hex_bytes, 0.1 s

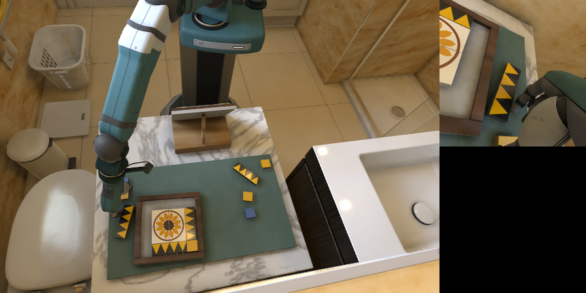R -216 787 242, 9 97 22, -36 23 -90, 35, tips 15 12 124, 15 81 125, 7 44 74. Base. Camera 822, 8 87 49, 100 -9 0

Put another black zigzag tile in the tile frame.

7FF7F77DA800800800A24800800800800800800800800800800800800
